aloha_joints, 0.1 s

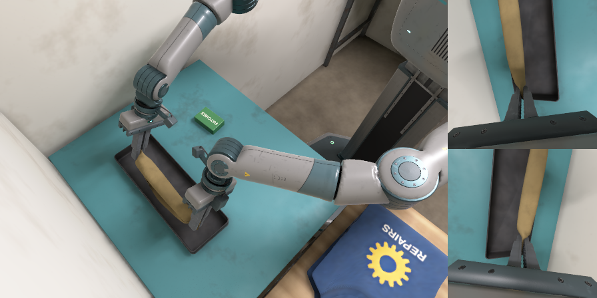R joints 84 21 -107 44 94 -48 -76, 897 -242 79, 40 9 -91, 89 19 41, 5. L joints 76 4 -88 52 56 -71 -25, 842 32 78, 40 9 -91, -89 -19 -41, 7. Torso joints 799. Base. Camera 908 284 899, -26 -44 -86, -87 50 1
[1.329, 0.070, -1.542, 0.901, 0.985, -1.237, -0.431, 0.05, 1.459, 0.358, -1.874, 0.775, 1.635, -0.839, -1.323, 0.04, 0.799, 0.000, 0.000, 0.000]

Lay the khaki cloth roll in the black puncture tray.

[1.308, 0.068, -1.545, 0.892, 0.970, -1.213, -0.424, 0.05, 1.434, 0.352, -1.869, 0.756, 1.629, -0.820, -1.332, 0.03, 0.799, 0.000, 0.000, 0.000]
